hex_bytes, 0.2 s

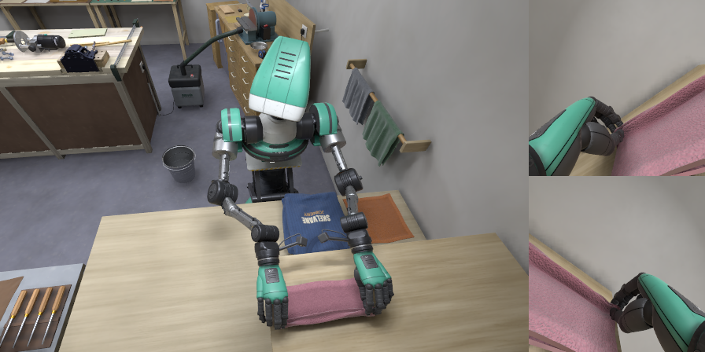R 58 751 143, 8 77 -63, 10 -64 -76, 1, tips 15 43 122, 19 60 126, 4 58 126, -12 52 122, -28 53 110. L 293 745 176, 9 76 -64, -11 65 76, 1, tips 17 -46 121, 22 -62 126, 4 -62 126, -12 -55 121, -27 -57 109. Base. Camera 1126, 2 77 64, 100 -2 0

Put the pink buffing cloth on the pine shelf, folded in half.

7FE8D18BA7A4806805FFF80080080080080080080080080080080080080080080080072F8C186C8047FCFFF800800800800800800800800800800800800800800800800800800
